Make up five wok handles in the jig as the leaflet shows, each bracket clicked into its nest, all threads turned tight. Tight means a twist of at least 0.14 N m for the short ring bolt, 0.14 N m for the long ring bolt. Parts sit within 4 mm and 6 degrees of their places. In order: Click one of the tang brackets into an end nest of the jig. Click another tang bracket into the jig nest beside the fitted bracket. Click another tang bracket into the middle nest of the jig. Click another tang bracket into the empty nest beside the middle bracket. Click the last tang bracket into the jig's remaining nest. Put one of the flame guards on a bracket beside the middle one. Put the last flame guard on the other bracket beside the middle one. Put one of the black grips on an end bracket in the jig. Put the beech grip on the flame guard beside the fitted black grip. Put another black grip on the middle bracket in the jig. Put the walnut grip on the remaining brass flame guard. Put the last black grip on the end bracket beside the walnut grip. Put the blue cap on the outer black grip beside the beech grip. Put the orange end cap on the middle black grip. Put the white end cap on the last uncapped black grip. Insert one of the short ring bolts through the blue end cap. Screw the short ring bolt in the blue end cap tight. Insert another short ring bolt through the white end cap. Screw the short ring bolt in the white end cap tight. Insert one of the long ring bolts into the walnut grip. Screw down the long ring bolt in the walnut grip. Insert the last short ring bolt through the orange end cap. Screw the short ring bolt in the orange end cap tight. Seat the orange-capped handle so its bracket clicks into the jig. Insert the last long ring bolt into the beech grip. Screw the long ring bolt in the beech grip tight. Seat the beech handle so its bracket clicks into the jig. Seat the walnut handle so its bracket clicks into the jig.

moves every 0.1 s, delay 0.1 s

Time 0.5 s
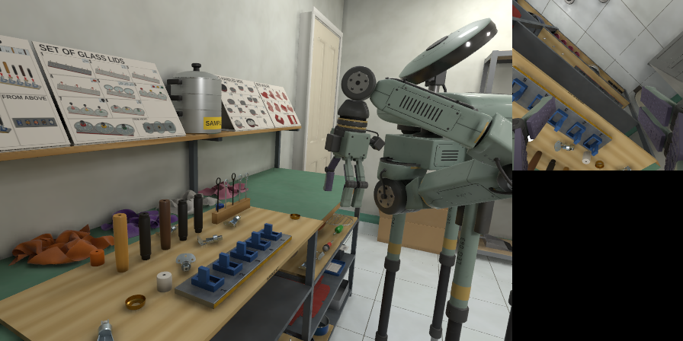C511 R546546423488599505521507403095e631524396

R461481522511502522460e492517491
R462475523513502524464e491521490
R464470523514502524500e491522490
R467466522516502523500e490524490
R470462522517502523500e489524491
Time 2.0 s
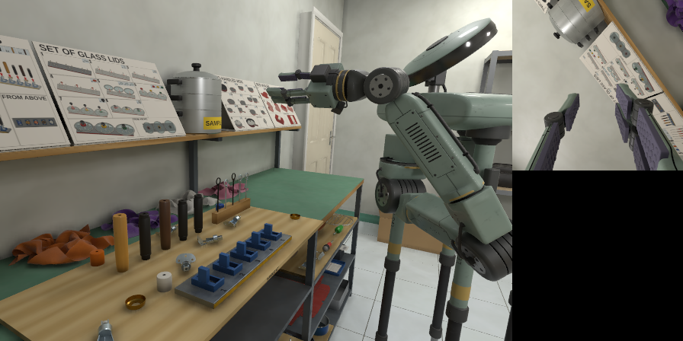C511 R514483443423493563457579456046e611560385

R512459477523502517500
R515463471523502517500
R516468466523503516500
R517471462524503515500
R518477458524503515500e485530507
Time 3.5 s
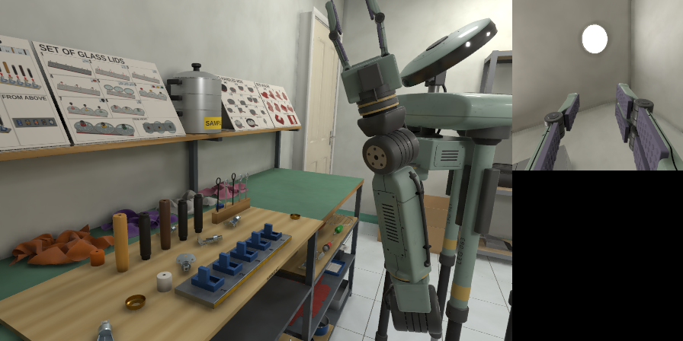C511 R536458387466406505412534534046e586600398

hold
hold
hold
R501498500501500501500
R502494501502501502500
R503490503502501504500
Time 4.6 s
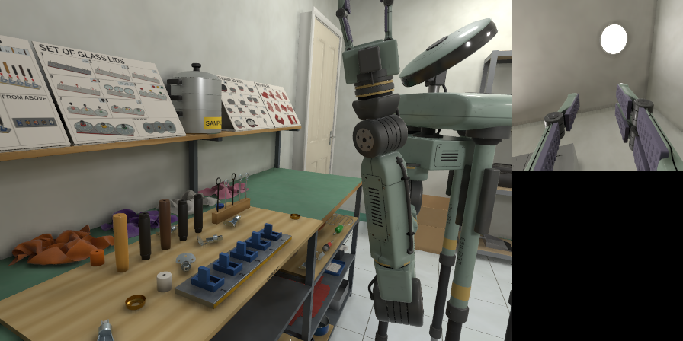C511 R541449389479402498410518541046e577597399

R521476503509505514500e468485509
R524479501510506516500e469484510
R528481499512508518500e464483515
R531485496513510520500e458481521
R533490493514511521500e458479524
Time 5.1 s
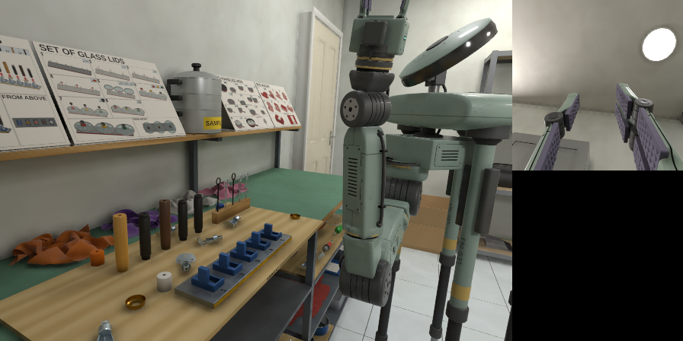C511 R554437389506402480416484552046e561588404

R534497488516512523500e458478528
R533505484518513525500
R531515479519514526500
R526525476521515526500e461476542
R520535473523515527500e462474548
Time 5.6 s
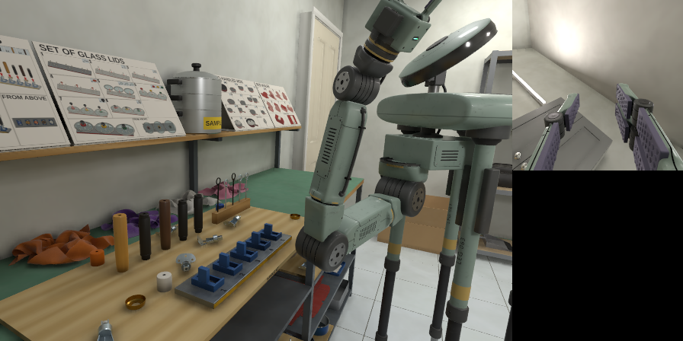C511 R571440380537424446448435556046e539577420

R511545472525516528500e465473552
R501555474526516527500e471472553
R491563478527516526500e476475554
R481569483529515526500e481473555
R470574491531515524500e485471559
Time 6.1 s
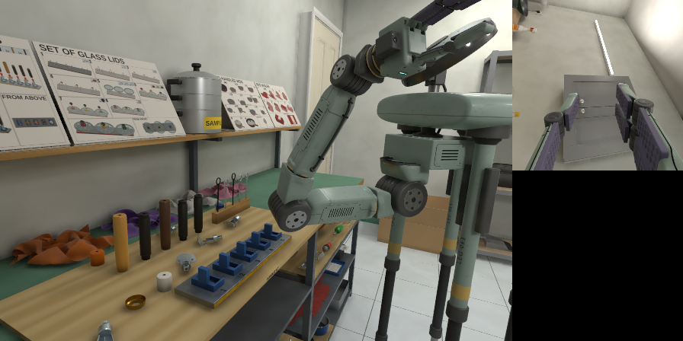C511 R573469366539480410503403523046e523564447

R462575501532514522500e490472559
R458576512533513520500e495474556
R454575523533512517500e500475554
R452572534533511514500e504476553
R453567543534510512500e508474551
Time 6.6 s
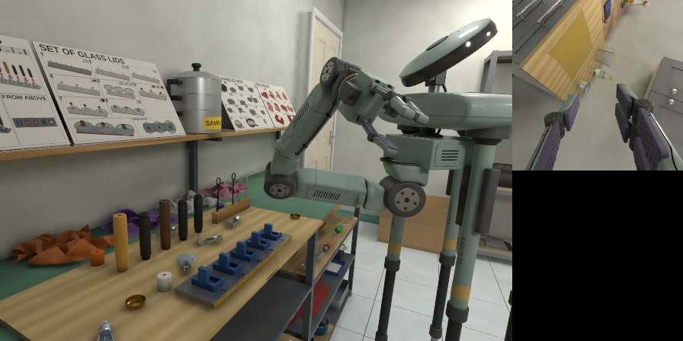C511 R547514375508552415537419454046e519549484

R458559550532509509500e511476546
R462552555531508506500e513478542
R467546560530507503500e515479538
R473539561528507501500e517479536
R479532559525506499500e517482531
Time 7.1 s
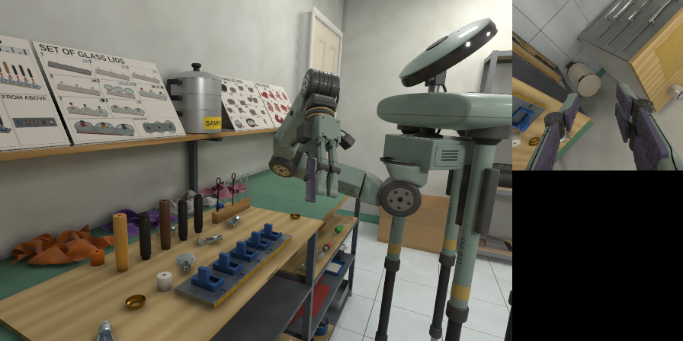C511 R529540403493587452534457417046e525540504

R484525556522505498500e517484528
R488520552520504497500e516485523
R493516547518504496500e514487518
R496512539514504496500e512490515
R498508532511503497500e510493512
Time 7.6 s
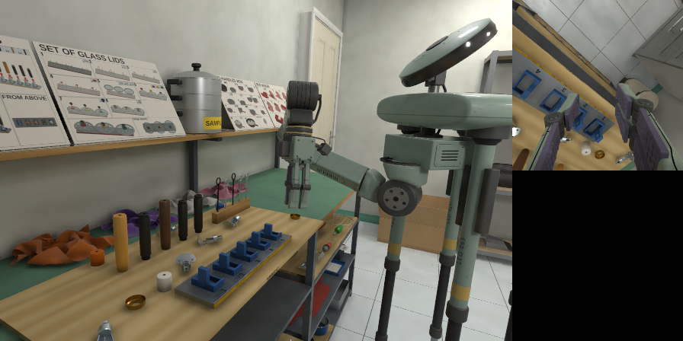C511 R523553432496599488524489404046e534533519

R499505524509502497500e508493508
R499504517507501498500e506494505
R499502510504501499500e503497503
Re501499501
R500500500
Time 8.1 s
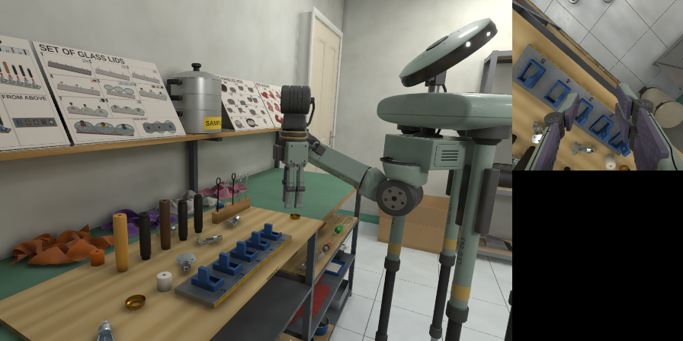C511 R522555443500600500521500402046e538530524

hold
hold
R488508508499500502500e510495511
R475516518499500505500e518495522
R465522527498500508500e523498527
R460526530498501510500e521508528
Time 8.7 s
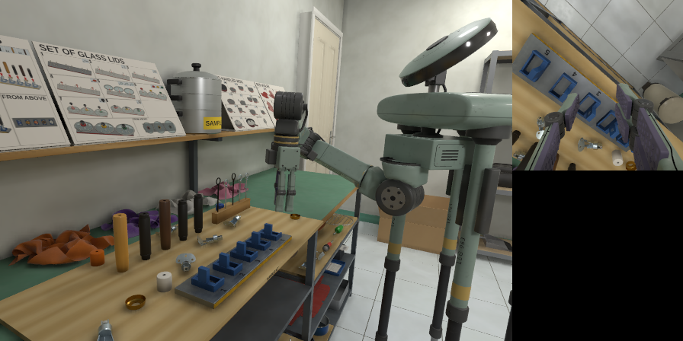C511 R515560448495600499521500402046e542528528

R456528532498501510500e516519527
R455529533497501510500
R456528533498501510500
R456528533498501511500
R457527532498501511500
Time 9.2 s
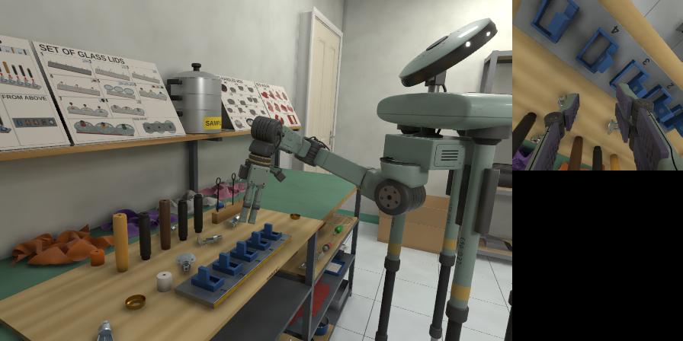C511 R492575465478597495520500402046e551538541

R460526529498501510500
R470519522499500508500
R479513516499500506500
R488507508
R494504504500501502500
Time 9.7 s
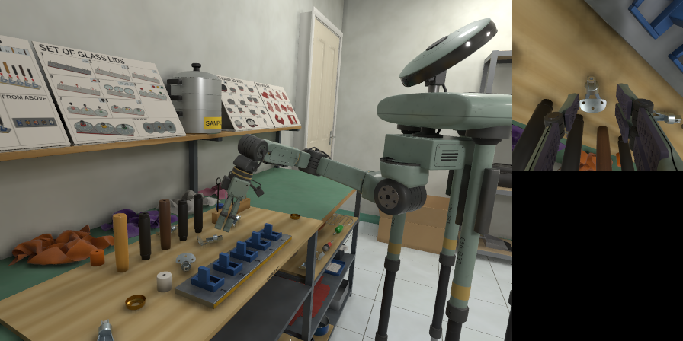C511 R475586478464593493519500402046e556549548

R497501502
R499500501
hold
hold
R496512501500499500500
R493523501
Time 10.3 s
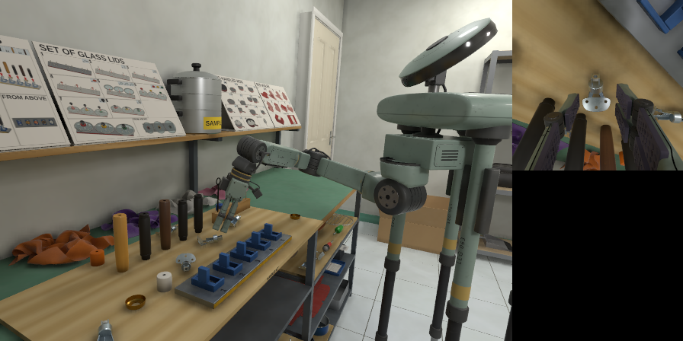C511 R474586479463593493518500402046e556550548

R492525500500499500500
R493520499
R496512499
hold
R500500500
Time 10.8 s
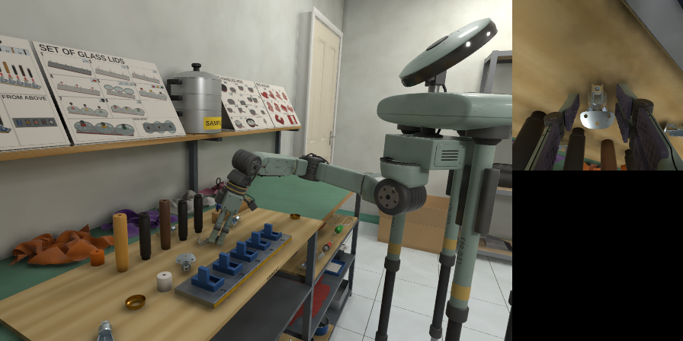C511 R471597479464593493519500402046e555555548

hold
R500500500500500500460
R500500500500500500460
R500500500500500500460
R500500500500500500460
R500500500500500500464
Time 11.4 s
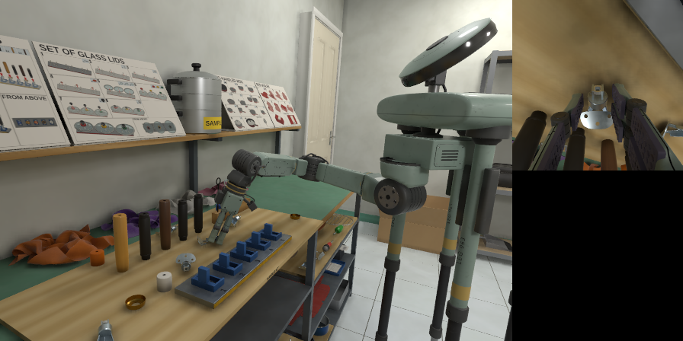C511 R471597479463593493519500402031e555555548

hold
hold
hold
hold
hold
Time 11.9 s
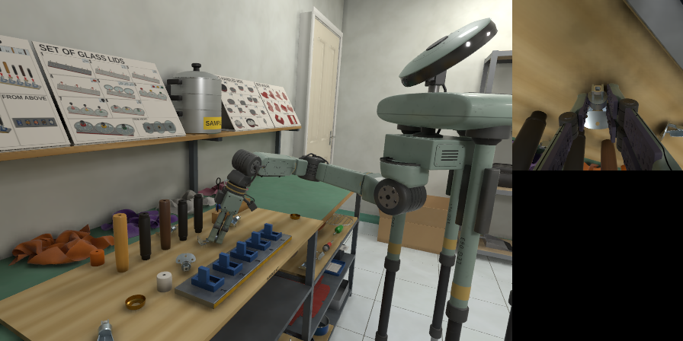C511 R471597479463593493519500402022e555555548

R500498500
R502487499
R506475497
R518472490
R529476484
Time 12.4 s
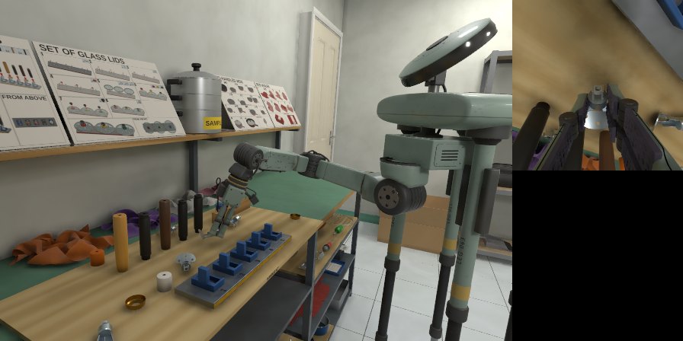C511 R474589477463593493519500402022e555550548

R529483485
R521490489
R511495494
hold
hold
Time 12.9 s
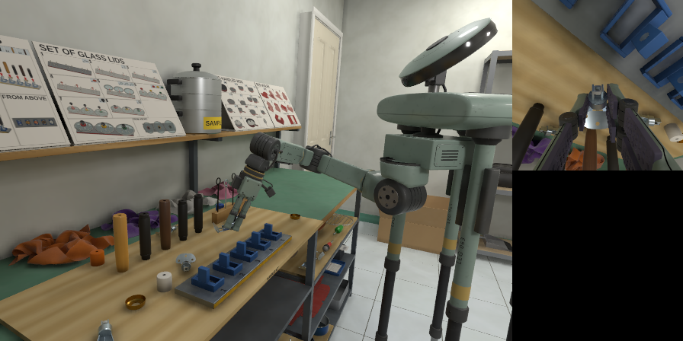C511 R484583471463593493519500402022e557546548

hold
B500501499
B501503497
B502507494
B502511490
B503515486
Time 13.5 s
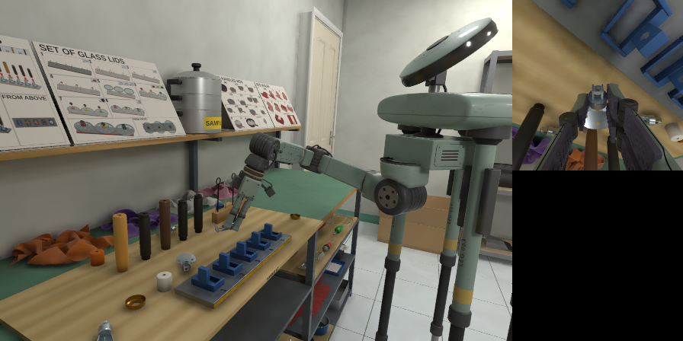C511 R484583472463593493519500402022e557546548

B504519482
B505522479
B505525476
B506527474
B507530471
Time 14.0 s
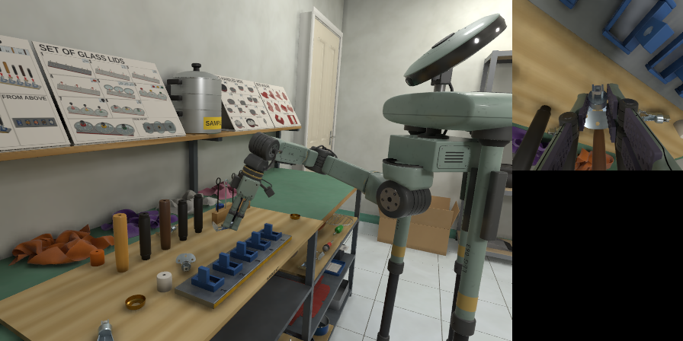C511 R483583474463593496511500401022e563546543

B508533469
B508535467
B508537465
B509539463
B510541462
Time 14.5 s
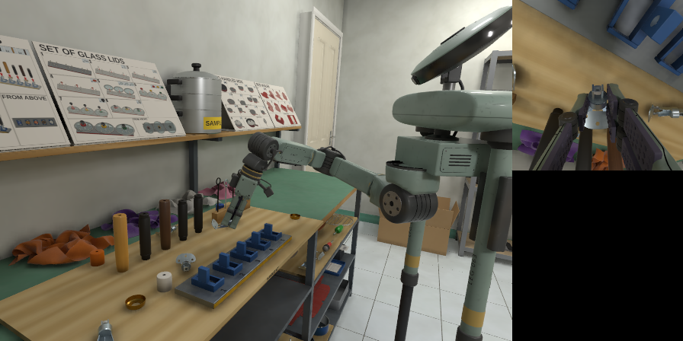C511 R482583477463593500499500400022e569546537

B510543460
B510543459
B511544458
B511544458
B510543458
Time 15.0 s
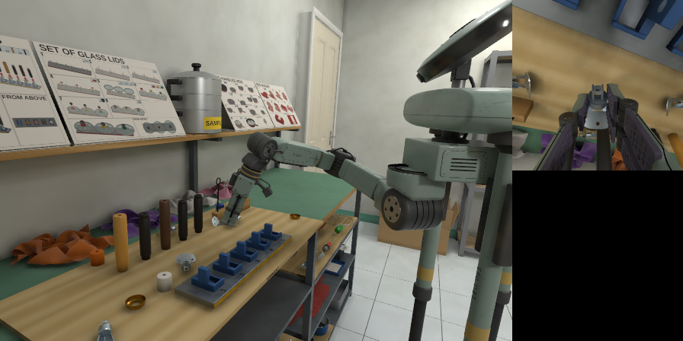C511 R482583481463593506484500401022e577546527

B510543459
B510542460
B510542460
B510540462
B509539463
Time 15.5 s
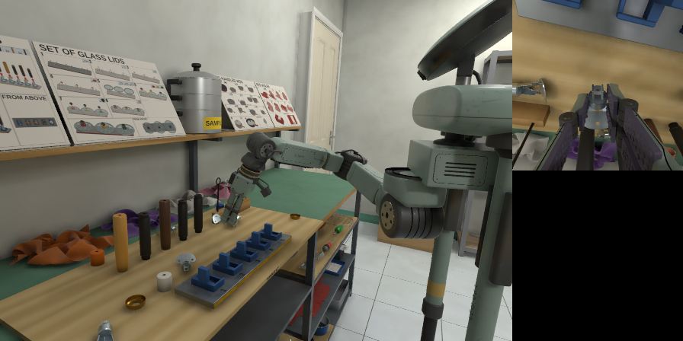C511 R481583485465593512469500405022e583546516

B509537465
B508535467
B508533469
B507530471
B506526475
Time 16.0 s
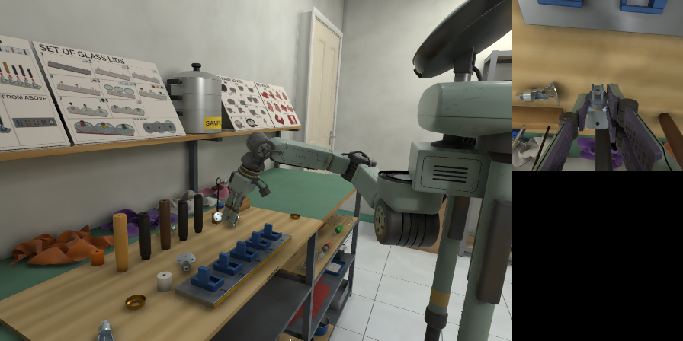C511 R482583489466593516456500410022e586546506

B505523478
B504520481
B503517484
B503514487
B502510491
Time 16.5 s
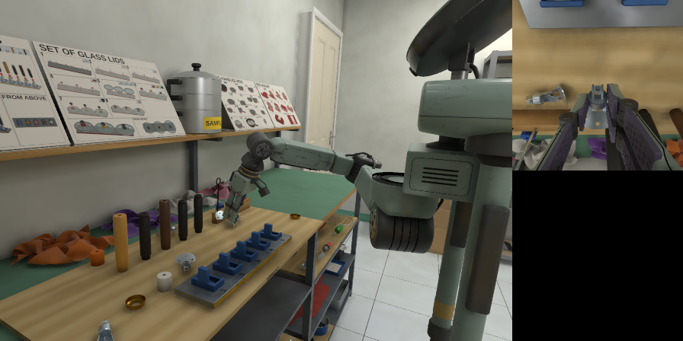C511 R483583491468593519449500414022e588546500

B501506494
hold
hold
hold
hold
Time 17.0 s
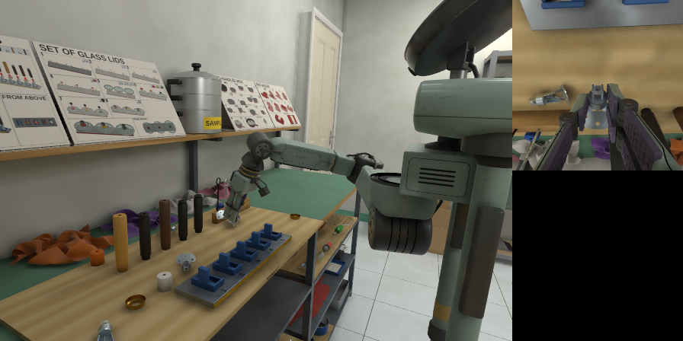C511 R483583491468593520448500415022e589546498

R500494490497506495500
R500488480493512490500
R499482471490518487500
R499479465487522485500
R500477461484524484500
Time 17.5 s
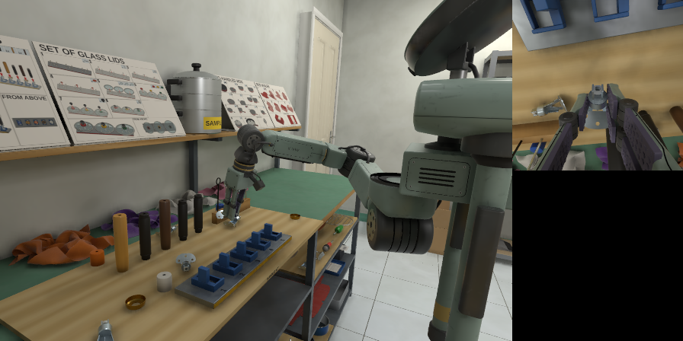C511 R483579484482597515434499425022e579539497

R499477460482524485500
R499477460480524487500
R498476459479525489500
R498477460478524491500
R498478460478524493500
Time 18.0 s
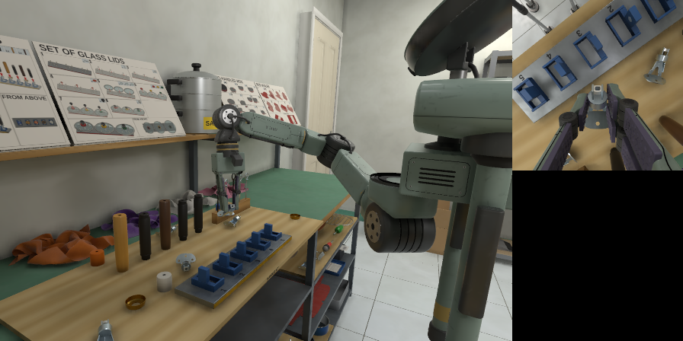C511 R482566462507598482408500462022e562531494

R498481461477524496500
R497486461477524498500e515513507
R497493463477523500500e521516508
R497500463477523502500
R496513464478523504500
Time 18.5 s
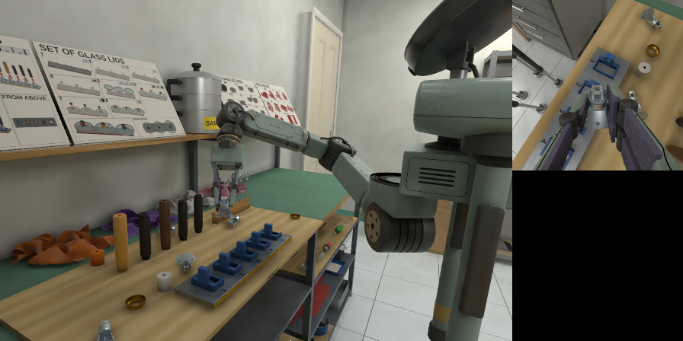C511 R480557438494579439400500510022e569538497

R496524466479522505500
R497533468480521506500
R497535471484519507500
R498529479490512506500
R498521488495506503500e511514500
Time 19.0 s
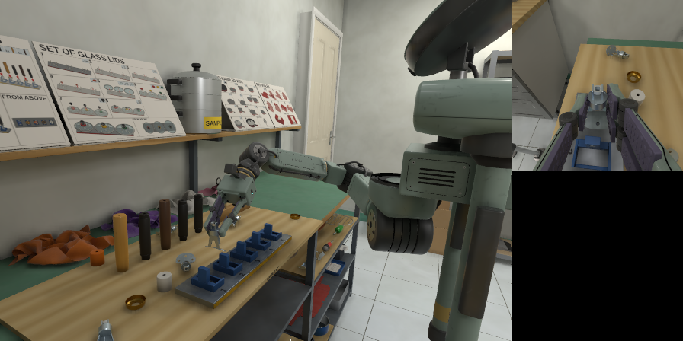C511 R478571422464555425410501544022e583556500

R498513494498502501500e504506501
R499507497e501502501
R500503499
R500501500
hold
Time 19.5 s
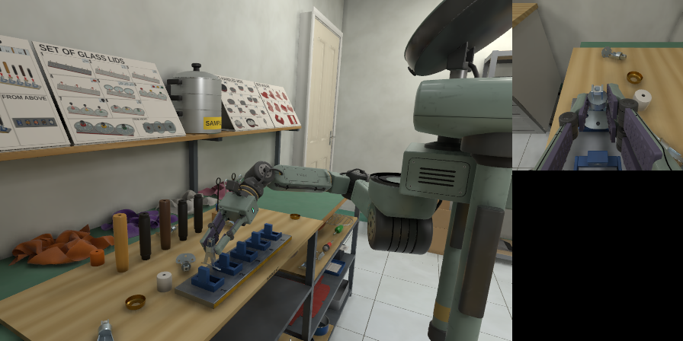C511 R477577418458550424412500548022e585560499

hold
R500500500
hold
R499501499
R497505495499500499500
R495510491499501498500
R496514493
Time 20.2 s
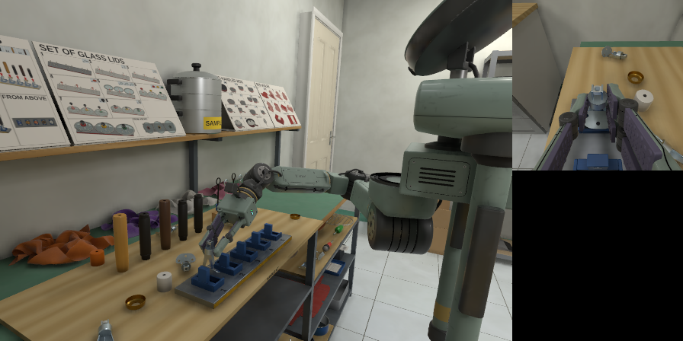C511 R476579417459550424413502548022e584560500

R499515497
R500512499
R499510499501500499500
R499509498503500498500
R499512497
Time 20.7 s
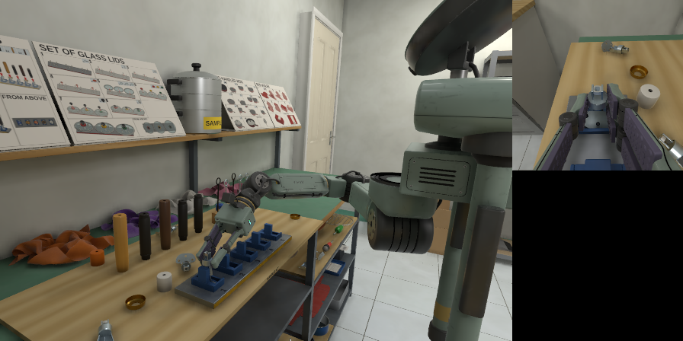C511 R475584416459551424413503549022e582562500

R499513497503500499500
hold
hold
R499506499500500499500
R500503500499500500500
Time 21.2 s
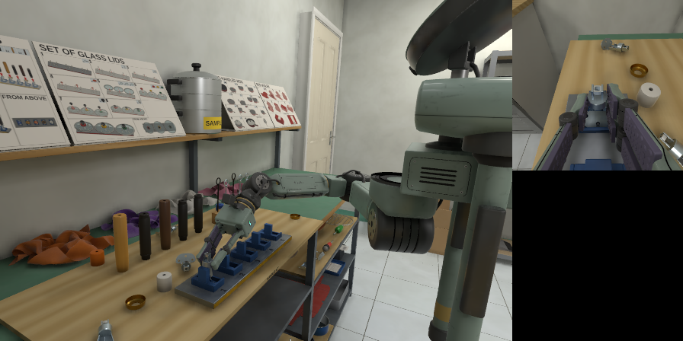C511 R475585416458551425413502549022e582561500

R500500500499500500500
R500497500
hold
R500497501
hold
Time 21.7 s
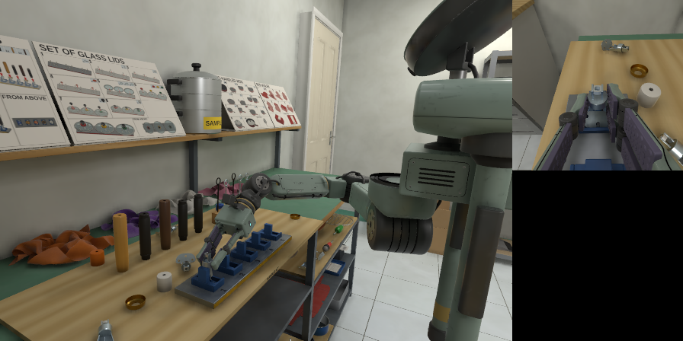C511 R475585416459551424413502549022e583562500

hold
R500497501499500500524
hold
hold
R501501500
hold
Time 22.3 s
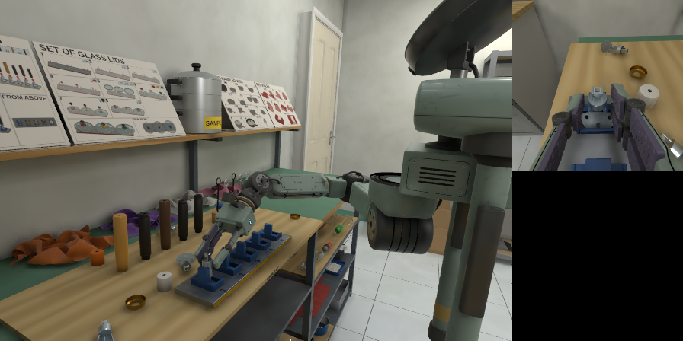C511 R475584416458550424413503549037e583562500

hold
R502493502
R503479506
R500469506503505498500
R493467499508514495500
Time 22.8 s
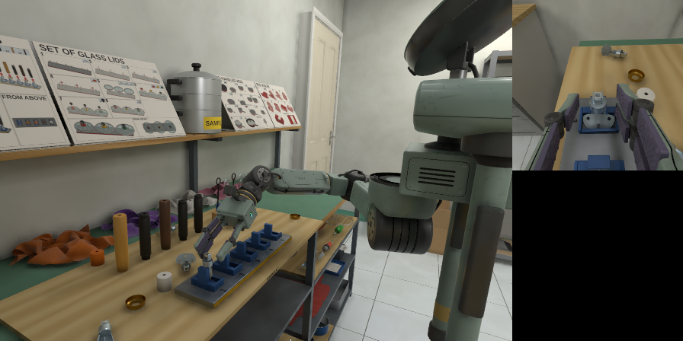C511 R476576418457552426415503552046e584556499

R487471491511521492500e496410485
R483478485512525489500e486408476
R481485484511527488500e476418468
R481492483510528487500e467431464
R482498484508527486500e454459471
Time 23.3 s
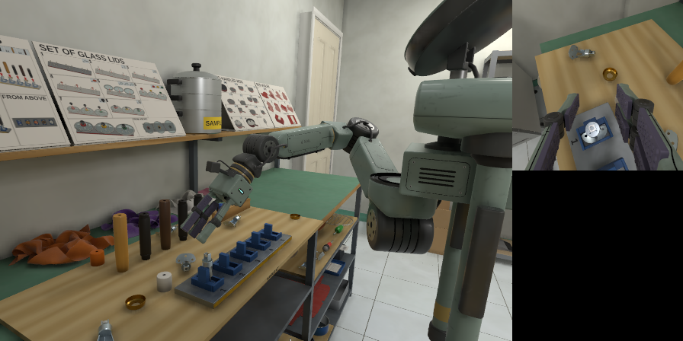C511 R468566412445572459443503582046e578518490

R480502484507528484500e438483479
R479505484506530483500e428497479
R480508483505530483500e428502474
R481511482503530482500e428509470
R481514481500531481500e430519469
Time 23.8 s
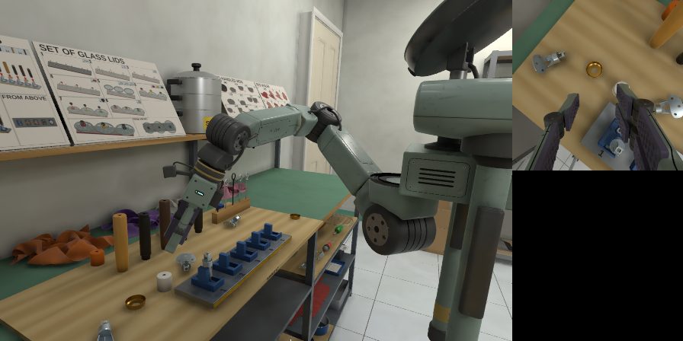C511 R457568402459591495494503600046e545508476

R481515481498530481500e436529470
R480516480496531481500e440538470
R480518479494531481500e449539470
R481518480492530482500e463529472
R481516479490531484500
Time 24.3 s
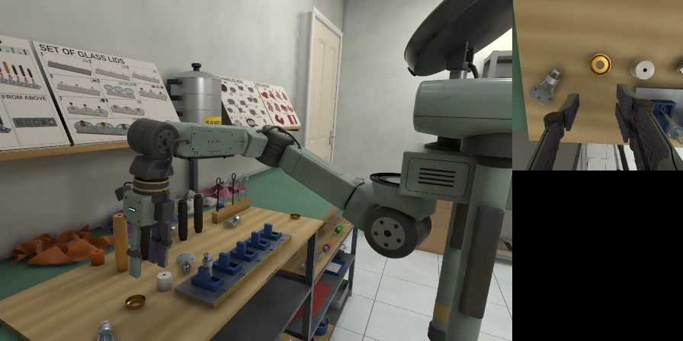C511 R446576392495600501551502586046e511524460

R480515479488530486500
R480515479486529488500
R480514480486528490500
R484510484488522493500
R489507489491515496500
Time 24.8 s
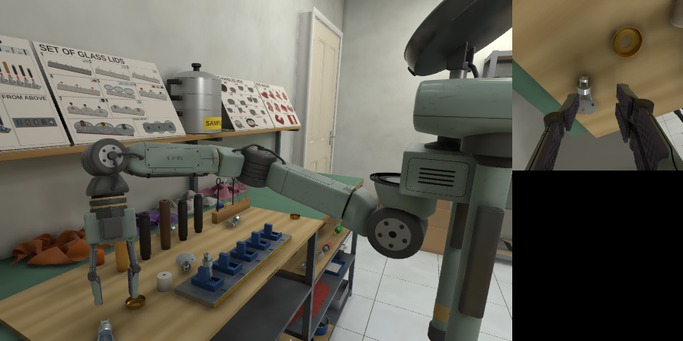C511 R435585380513595472590500543046e499538450

R493505493494510498500
R496502496496505499500
R499501498498502500500
hold
R500500500500501500500
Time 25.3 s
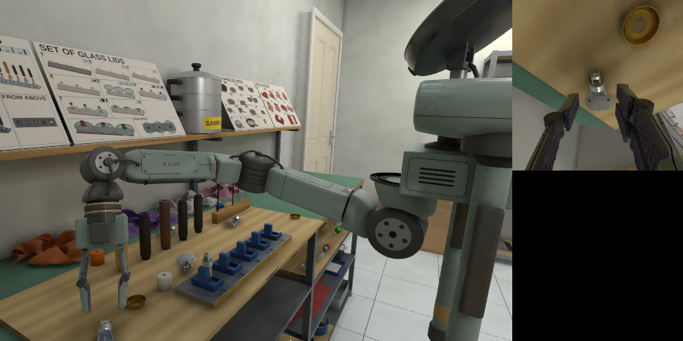C511 R433586378512593465594500534046e499540450

hold
hold
hold
R500512498500495500500
R500523495500491500500
R500526493500493500500
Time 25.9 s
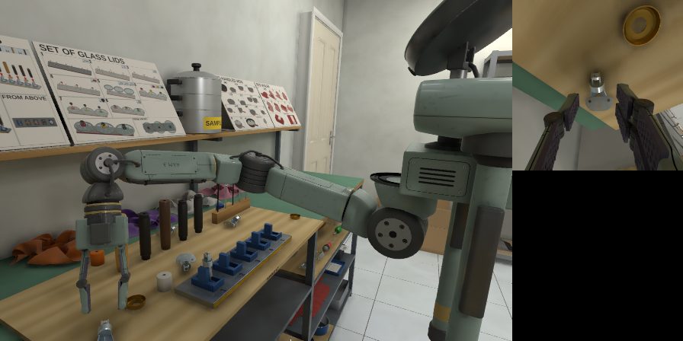C511 R433588378513593465593500536046e498541450

R502521494500496500500
R502511497
R501503499
hold
hold
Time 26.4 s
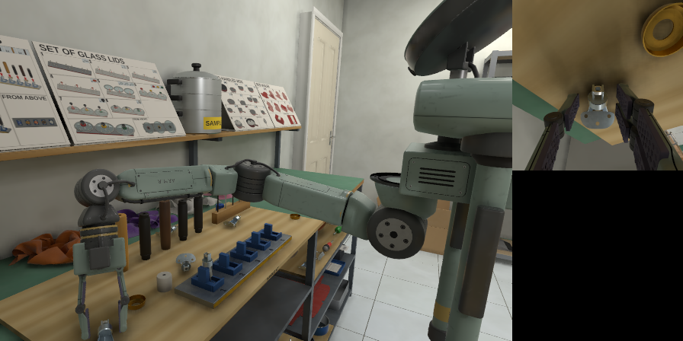C511 R433597375516593466591500542046e497546449

R499500500500500500460
R500500500500500500460
R500500500500500500460
R500500500500500500460
hold
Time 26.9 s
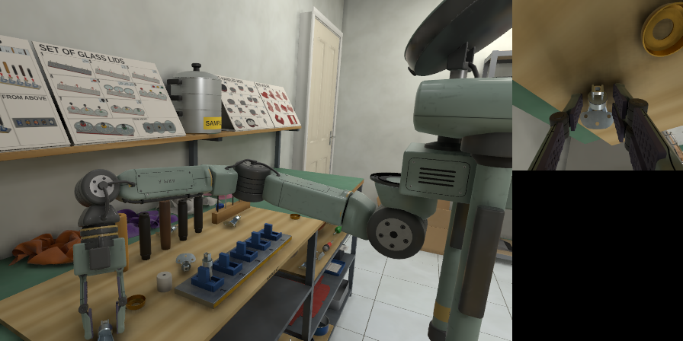C511 R433597375516593466591500542033e497546449

hold
hold
hold
R500498500
R502486504501499501500
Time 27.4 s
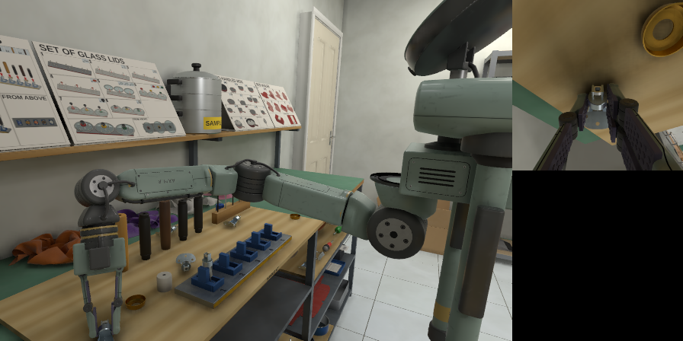C511 R433597375516593466591500542022e497546449

R504474510504496503500
R512474527511490507500
R519483544518484510500
R522487552520481513500
R522487554520480515500e532471531
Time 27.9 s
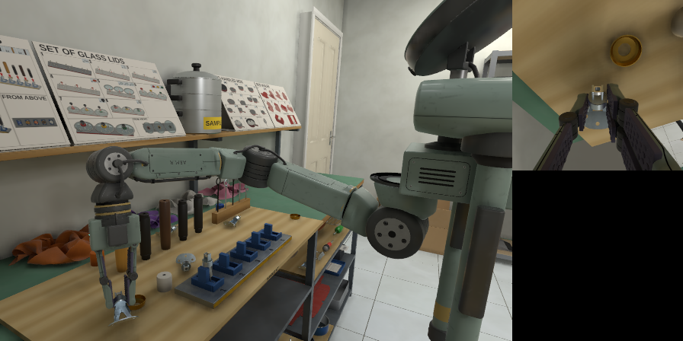C511 R438587386510598483584501555022e502535454

R522488553519480517500e534485536
R521489552518480518500e538496541
R521488552516480519500e542506544
R521487552514480520500e553507547
R521488551512480521500e564508546
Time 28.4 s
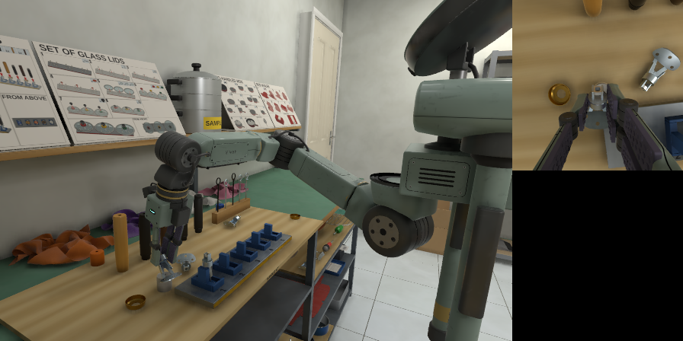C511 R450580415476596515557501582022e523528475

R521489546510480521500
R522490540507477521500
R523491532505474519500
R522494523502473516500
R522496516501471514500
